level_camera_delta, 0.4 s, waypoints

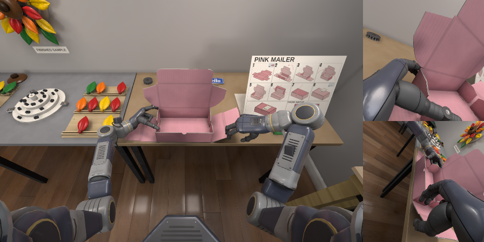R 218 526 325, -13 98 15, -95 -16 26, 39, tips 15 20 124, 23 73 125, 6 75 125, -10 40 66, -21 39 59. L -107 581 470, 95 30 4, -1 17 -99, 96, tips 52 26 112, 22 -105 124, 4 -101 125, -10 -37 59, -22 -37 54. Base. Head 0 52. Camera 1432, 0 79 61, 100 0 0

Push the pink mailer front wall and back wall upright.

R593525516495519514502t500498500i501502500m500499500r500500501l500500500 L502506498501500501499t485504502i500501500m500500500r500500500l500500500
